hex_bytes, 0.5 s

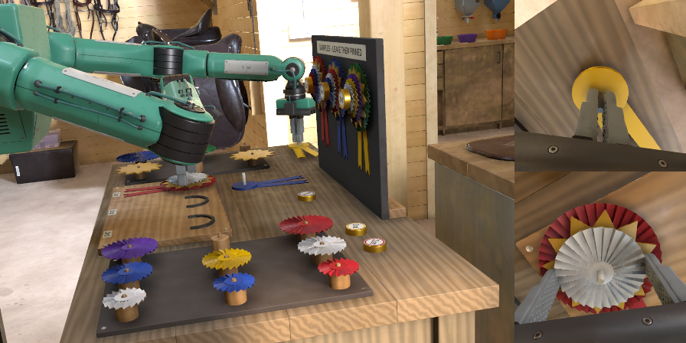R -201 358 1437, 0 100 0, -11 0 -99, 92. L 93 362 1803, 0 100 -1, 86 0 -50, 6. Base. Camera 1281, -2 24 97, 100 8 0

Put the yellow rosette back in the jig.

7FC80180280080080012F8028057D5800800800FEF800800800
